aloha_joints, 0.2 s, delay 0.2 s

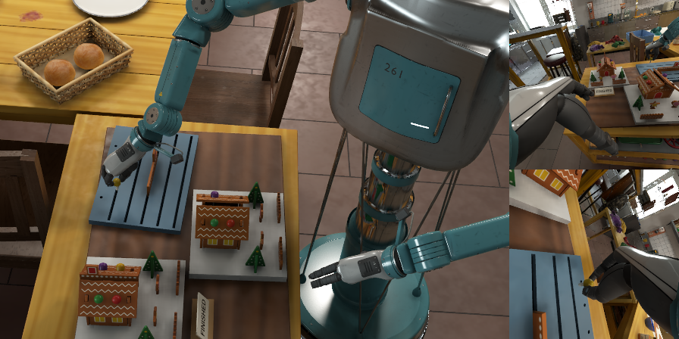R joints 44 61 -81 69 22 -40 73, 447 -563 95, -11 -26 -96, 90 -43 2, 6, tips 15 32 125, 16 60 125, 7 44 66. L joints 61 31 -77 78 94 -41 3, 499 45 241, -30 -40 -87, -79 61 -1, 96, tips 15 12 123, 21 -106 124, 4 -106 125. Torso joints 442. Base. Camera 1497 279 1624, -61 -28 -74, -49 87 8
[1.073, 0.545, -1.337, 1.357, 1.637, -0.721, 0.045, 1.00, 0.015, 0.012, 0.123, 0.021, -0.106, 0.124, 0.004, -0.106, 0.125, 0.775, 1.059, -1.422, 1.201, 0.381, -0.702, 1.270, 0.06, 0.015, 0.032, 0.125, 0.016, 0.060, 0.125, 0.007, 0.044, 0.066, 0.442, 0.000, 0.000, 0.000]

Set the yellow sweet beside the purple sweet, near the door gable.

[1.073, 0.545, -1.337, 1.356, 1.636, -0.721, 0.045, 1.00, 0.015, 0.012, 0.123, 0.021, -0.106, 0.124, 0.004, -0.106, 0.125, 0.530, 1.270, -1.325, 1.729, -0.059, -0.831, 1.805, 0.00, 0.016, 0.041, 0.122, 0.017, 0.051, 0.122, 0.007, 0.044, 0.063, 0.442, 0.000, 0.000, 0.000]
